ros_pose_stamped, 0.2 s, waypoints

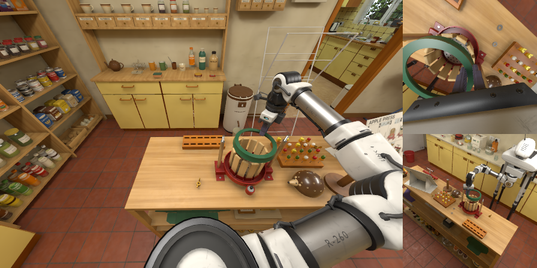R 690 -278 257, 0 1 -100, 71 -70 0, 15. Base. Head 0 44. Camera 253 0 666, 72 0 -69, 0 -100 0
pose: {position: {x: 0.6905, y: -0.2778, z: 0.2567}, orientation: {x: -0.922, y: -0.388, z: -0.002, w: 0.002}}
gripper: {position: 0.0147}
base: {forward: 0.0000, left: 0.0000, turn_left: 0.000}
head: {pan: 0.000, tilt: 0.768}

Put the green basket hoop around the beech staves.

pose: {position: {x: 0.7045, y: -0.2828, z: 0.2327}, orientation: {x: -0.922, y: -0.388, z: -0.004, w: 0.001}}
gripper: {position: 0.0004}
base: {forward: 0.0000, left: -0.0001, turn_left: 0.000}
